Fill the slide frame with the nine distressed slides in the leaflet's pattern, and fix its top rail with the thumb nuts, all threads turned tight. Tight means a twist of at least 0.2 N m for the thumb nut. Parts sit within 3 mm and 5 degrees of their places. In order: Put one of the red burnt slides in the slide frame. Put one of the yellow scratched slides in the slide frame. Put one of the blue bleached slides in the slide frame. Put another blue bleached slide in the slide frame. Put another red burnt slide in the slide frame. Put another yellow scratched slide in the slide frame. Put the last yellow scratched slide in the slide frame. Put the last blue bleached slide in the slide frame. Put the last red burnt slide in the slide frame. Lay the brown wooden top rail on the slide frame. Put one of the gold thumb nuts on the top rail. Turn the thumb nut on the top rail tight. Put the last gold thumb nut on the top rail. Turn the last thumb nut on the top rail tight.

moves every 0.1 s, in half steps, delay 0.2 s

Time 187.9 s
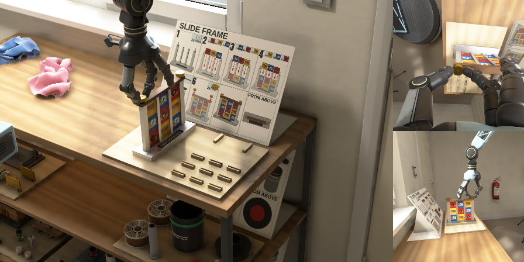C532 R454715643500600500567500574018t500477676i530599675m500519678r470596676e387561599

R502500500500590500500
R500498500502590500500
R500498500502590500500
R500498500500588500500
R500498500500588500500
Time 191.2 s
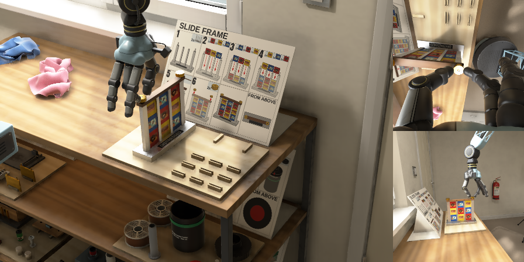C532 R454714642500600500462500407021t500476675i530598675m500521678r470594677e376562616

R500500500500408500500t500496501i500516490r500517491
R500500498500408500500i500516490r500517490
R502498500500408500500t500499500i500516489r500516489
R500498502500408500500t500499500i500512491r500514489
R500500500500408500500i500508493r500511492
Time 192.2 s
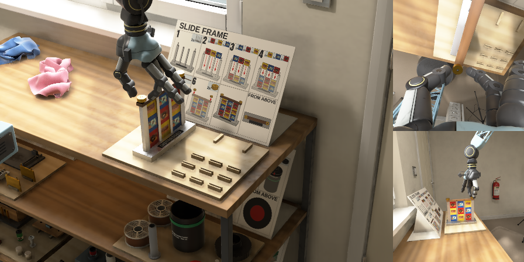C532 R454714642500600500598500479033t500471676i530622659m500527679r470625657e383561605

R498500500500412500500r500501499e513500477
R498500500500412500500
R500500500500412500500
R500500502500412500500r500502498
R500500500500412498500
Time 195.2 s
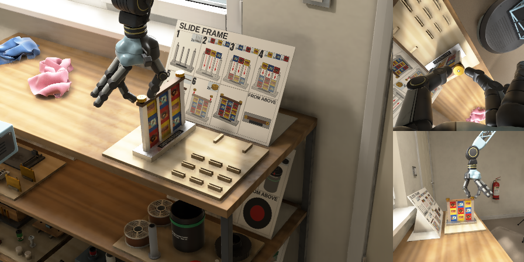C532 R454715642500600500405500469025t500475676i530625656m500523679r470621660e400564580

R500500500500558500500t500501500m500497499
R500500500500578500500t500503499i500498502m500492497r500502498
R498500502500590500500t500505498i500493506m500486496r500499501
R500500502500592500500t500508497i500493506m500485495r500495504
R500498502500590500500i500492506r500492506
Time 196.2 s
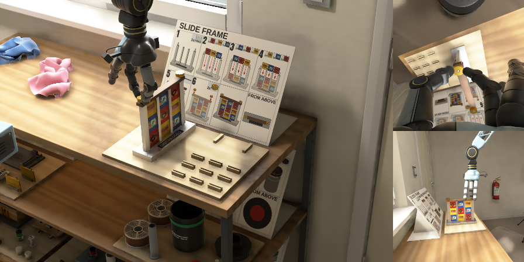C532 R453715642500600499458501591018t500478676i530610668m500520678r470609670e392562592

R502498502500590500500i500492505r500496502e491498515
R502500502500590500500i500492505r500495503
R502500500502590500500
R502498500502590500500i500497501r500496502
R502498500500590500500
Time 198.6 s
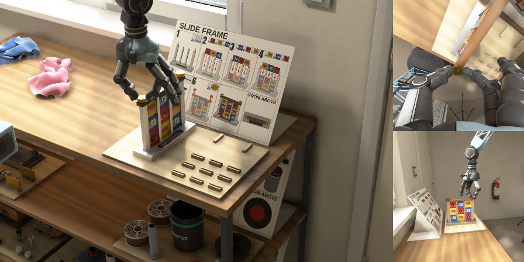C532 R454715642500600500599500487020t500477676i530595676m500520678r470597675e384561605

R498508500t500499500
Rt500496500m500503500
Rt500495500i500511494m500506500r500510494
Rt500496500i500519489m500506499r500515491
Rt500498500i500520488m500503500r500516490
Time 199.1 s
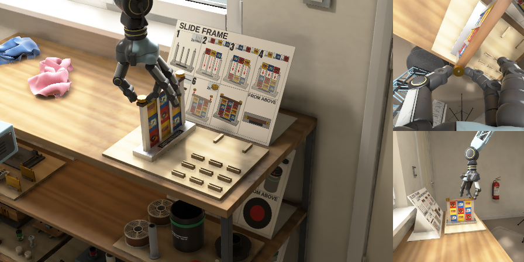C532 R454716642499600500599501489026t500474676i530595676m500523678r470599675e385561606

Rt500502500i500521485m500497500r500518486
Rt500505500
Rt500505500m500495500
Rt500505500m500495500
Rt500505500m500495500
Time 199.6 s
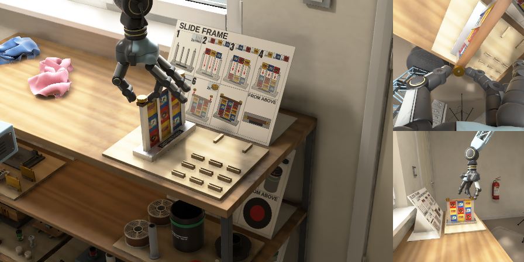C532 R454716642500600500599500489027t500474676i530623658m500524678r470622659e385561606

Rt500505500m500499500
Rt500504498i500499501m500493497r500499501
Rt500512495i500495505m500480492r500496504
Rt500519491i500493506m500469485r500493506
Rt500521491i500493506m500468485r500492506
R500498500500502500500i500492506m500468485r500492506
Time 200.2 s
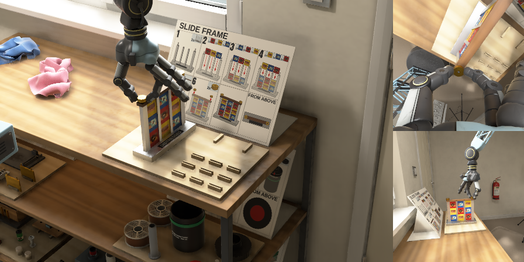C532 R454716642500600500599501489019t500478676i530623659m500520678r470622659e385562606

R500498498500516500500i500492506r500492506
R500498498500532500500i500492506r500492505
R500498498500548500500i500492505r500492505
R500498500500558500500i500492505r500492505
R500498498500560500500i500493504r500492505
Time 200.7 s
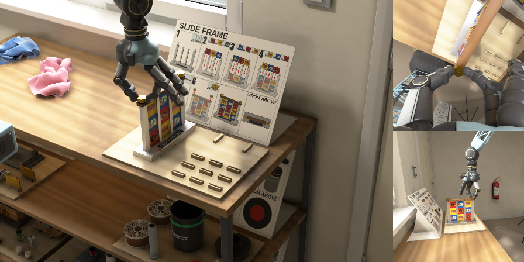C532 R454716642500600500596500473018t500479675i530611668m500520677r470609668e384562607

R502498498500562500500i500493504r500492505
R502498498500562500500r500492504
R500498498500560500500
R500498498500552500500i500497501
R498498496500542502500
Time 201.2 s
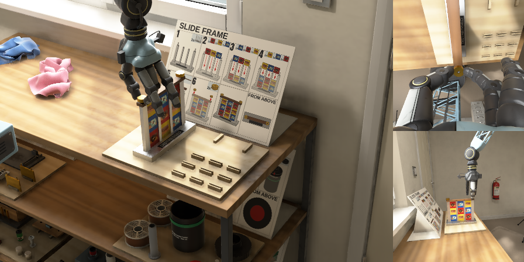C532 R454716642500600500567500425018t500478675i530600674m500520677r470598675e381562611

R494498496500524502500
Rt500521491i500497501r500498501
hold
hold
R492498496500504500500t500511496m500484494r500500499
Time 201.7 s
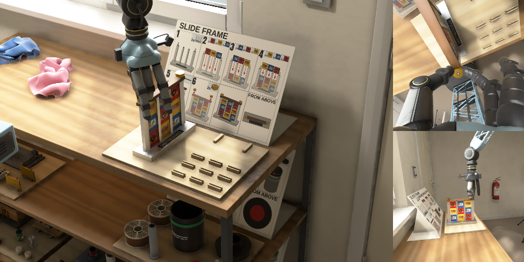C532 R455716643500600500546500411017t500478675i530596676m500519677r470595676e381562613

Rt500499500i500501499m500499500r500501499
R492496496498484502500m500501500
R494498498498458502500r500501500e509498483
R498500498500436500500t500500499i500501500m500500499
R498500498500422500500
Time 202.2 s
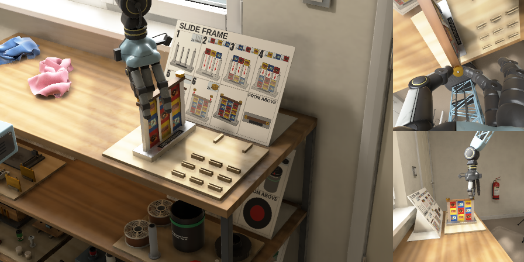C532 R454716642500600500557500418023t500476676i530596675m500522678r470595676e381562611

R498500500500416500500t500497499i500502500m500504499r500502499
R500500502500418500500t500496500i500513493m500505500r500514492
R500500500500432500500i500517490r500520489
R500500500500448500500i500516490r500520488
R500502502500470500500i500515489r500515489
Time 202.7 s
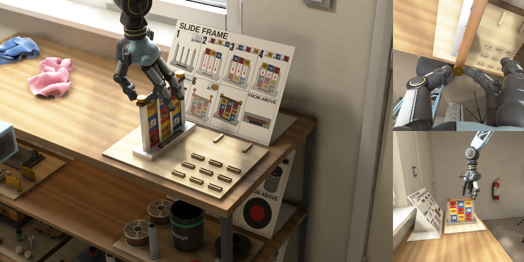C532 R454716642500600500597500476030t500472675i530607670m500526677r470608669e384561606

Ri500511491
R500500500r500505496
Ri500504497r500505496
Rr500504496
hold
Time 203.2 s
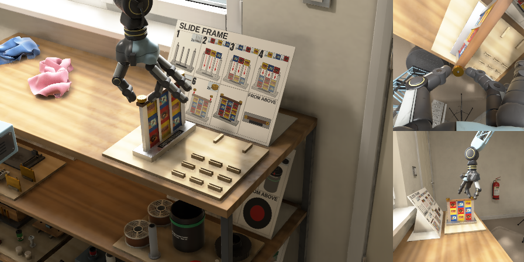C532 R454716642500600500599500489031t500472675i530624658m500526677r470623659e385561605

Rt500503501m500498501
Rt500504501m500496501
Rt500505500
Rt500506500m500494500
Rt500501500m500494500
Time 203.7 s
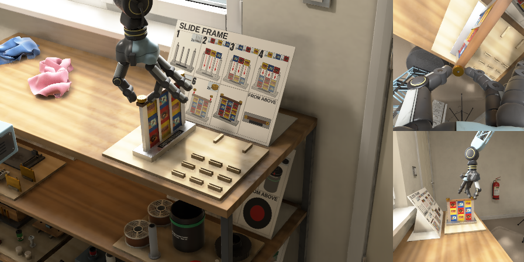C532 R454716642500600500599500489025t500475676i530624657m500523678r470620661e385561605

Rt500501499m500498499
Rt500509497i500498501m500487495r500502498
Rt500518493i500495504m500475489r500499501
Rt500523490i500493506m500467484r500495504
Ri500492506r500493505
R500498500500508500500t500522491i500492506r500493505
R500498500500524500500i500492506r500493505
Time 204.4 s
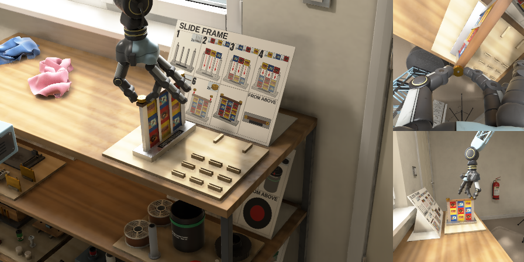C532 R454716642500600500599500489019t500477675i530619662m500520678r470616664e385562605

R500498500500540500500i500492505r500492505
R500498498500552500500i500492505
R500498500500558500500i500492505r500495503
R500498500500560500500i500492505r500495503
R500498500500562500500
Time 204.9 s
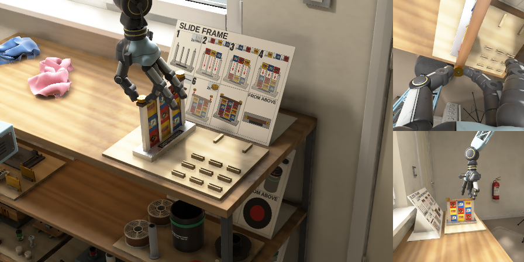C532 R454716642500600500590500457017t500478675i530606671m500519677r470605672e383562608

R500498498500562500500
R500500498500556500500
R500500500502548502500
R500500500502534502500
R498500498500516500500
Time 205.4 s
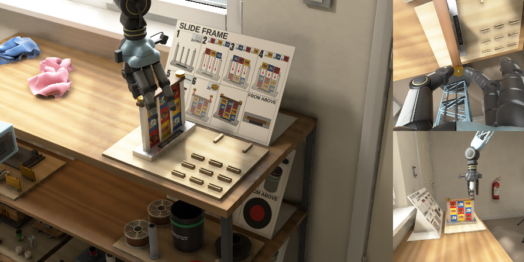C532 R454716642500600500555500417018t500478675i530599675m500520678r470601674e381562612

hold
hold
hold
Rt500511496m500484494
Rt500501500m500499500
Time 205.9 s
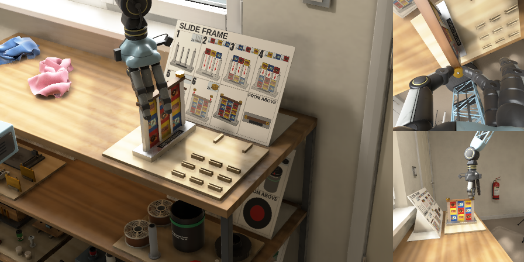C532 R454716642501600501546500411018t500478675i530599675m500520678r470601674e380562612

Rt500499500m500501500
hold
Rt500500499m500500499
Rt500499499
Rt500496500i500502499m500504500r500502499
Rt500491500i500513492m500509500r500512492
Rt500489500i500514491m500511500r500517488
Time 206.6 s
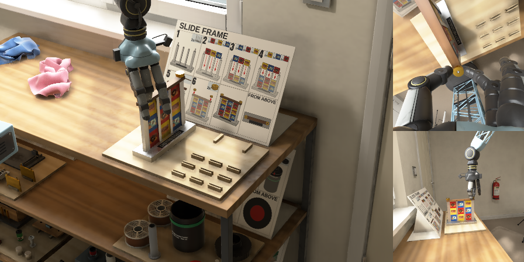C532 R454716642500600500546500411025t500474675i530599675m500523678r470601674e380562612

Rt500493500i500514491m500507500r500517488
Ri500513490r500512491
Ri500511491r500507494
R500490500i500505495r500503497
R500472500i500505496r500503497
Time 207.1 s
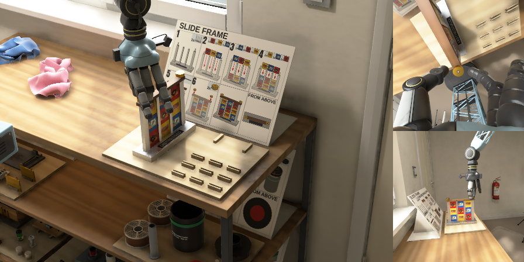C532 R454716642500600500546500411043t500465676i530618663m500532678r470622659e380562612

R496448494i500503497
R491426483
R482420467i500505496r500505496
R473426450
R471442446r500503497
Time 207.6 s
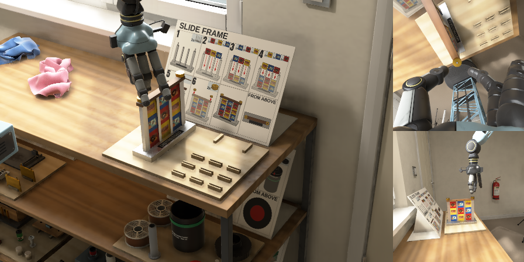C532 R452701638501600501546500411043t500465676i530618663m500532678r470622659e371557603

R477458456i500505496
R486474473
R495490488i500502498
hold
R500502500
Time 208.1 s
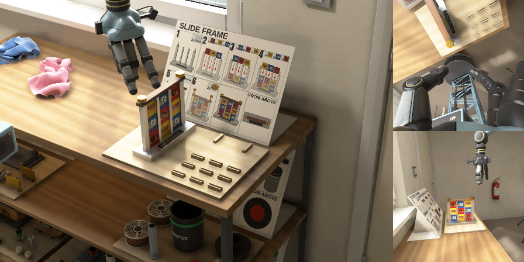C532 R446691629501600501546500411044t500465676i530625657m500532678r470625656e361553591

hold
hold
hold
hold
hold
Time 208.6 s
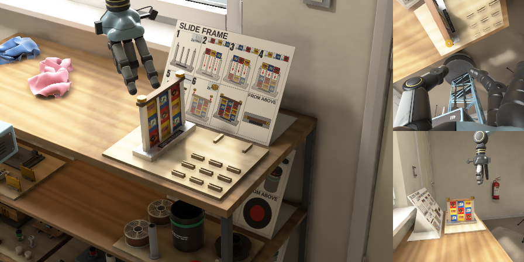C532 R446691629500600500546500411044t500465676i530625657m500532678r470625656e361553591

hold
hold
hold
hold
hold
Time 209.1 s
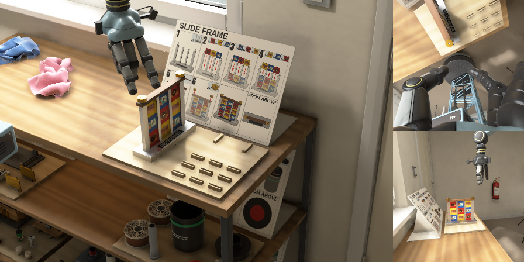C532 R446691629500600500546500411044t500465676i530625657m500532678r470625656e361553591

done
